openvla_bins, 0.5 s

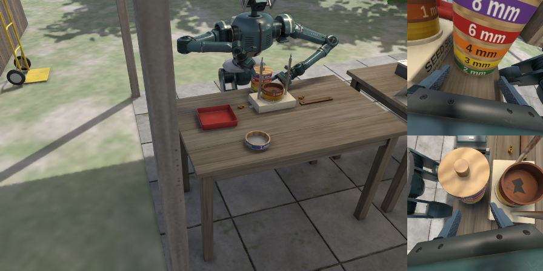R 286 -381 1965, 46 56 68, 53 44 -72, 67. L 443 -322 2113, -86 51 6, -28 -56 78, 110. Base. Camera 1014, -2 -81 -59

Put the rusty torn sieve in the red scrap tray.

168 126 96 92 72 159 69 128 128 128 128 128 128 255 128 128 128
